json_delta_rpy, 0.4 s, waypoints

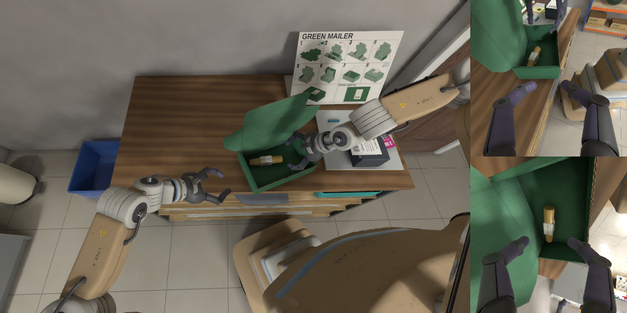R 417 -76 136, 35 28 -90, -92 31 -26, 64, tips 0 -41 146, 0 40 147. L 393 187 179, 1 -79 -62, -100 -1 0, 40, tips 0 29 146, 0 -28 147. Base. Camera 193 235 810, 39 -17 -91, -39 -92 0

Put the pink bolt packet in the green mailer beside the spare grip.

{"right": {"position": {"x": -20.3, "y": -85.8, "z": 3.9}, "rotation": {"roll": 0.9, "pitch": 6.2, "yaw": -28.4}, "grip": 0.50, "thumb": {"thumb_x": 0.0, "thumb_y": 0.1, "thumb_z": 0.0}, "index": {"index_x": 0.0, "index_y": -0.2, "index_z": 0.0}}, "left": {"position": {"x": 0.6, "y": -0.6, "z": 0.3}, "thumb": {"thumb_x": 0.0, "thumb_y": 0.4, "thumb_z": -0.1}, "index": {"index_x": 0.0, "index_y": -0.7, "index_z": 0.5}}, "base": {"forward": 0.0, "left": -0.1, "turn_left": 0.0}}
